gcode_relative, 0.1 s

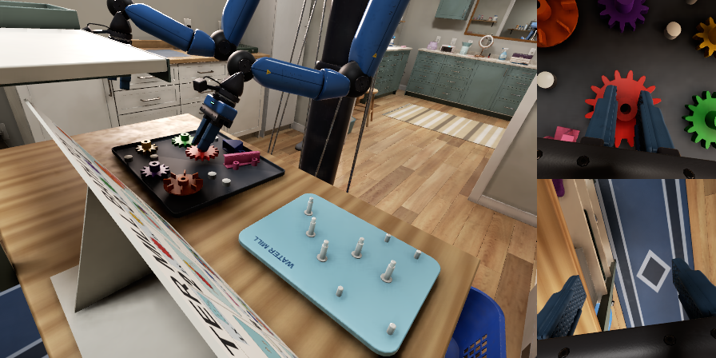R 489 -489 121, 17 -9 -98, -10 -99 7, 94. L 499 -47 54, 50 -14 -86, -26 -97 1, 23. Camera 938 516 377, -69 -51 -51, -64 76 9

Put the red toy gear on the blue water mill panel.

T2 G91 G1 X0.8 Y13.6 Z7.9 A0.1 B0.2 C1.6 S0.3
